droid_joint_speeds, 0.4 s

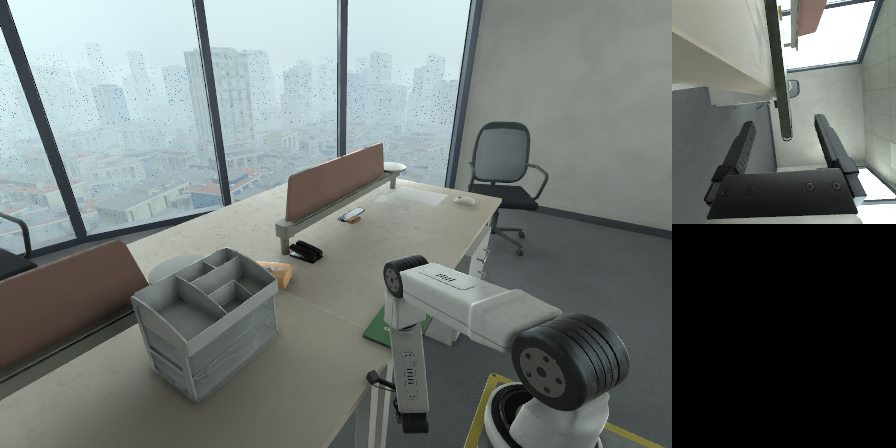R joints 30 98 100 -148 105 99, 403 -283 4, 49 -87 0, 0 0 100, 68. Camera 163 404 729, 52 -74 -43, -82 -57 0

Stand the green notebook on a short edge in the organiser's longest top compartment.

[0.11, -0.02, -0.11, -0.13, -0.09, -0.09, 0.54]
